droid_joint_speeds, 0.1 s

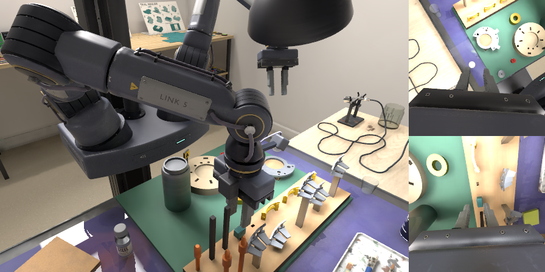R joints 3 57 35 75 -50 72 -43, 553 -66 83, -1 1 -100, 100 -4 -1, 28. L joints -44 -17 -55 123 -19 47 -40, 359 301 197, 35 -24 -90, -57 -82 0, 28. Torso joints 445. Base. Camera 795 -361 488, -66 56 -51, 65 76 0

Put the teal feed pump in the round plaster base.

[0.01, 0.06, -0.04, -0.01, -0.04, -0.06, -0.06, 0.74, 0.00, 0.00, 0.00, 0.00, 0.00, 0.00, 0.00, 0.75, 0.000, 0.000, 0.000, 0.00]
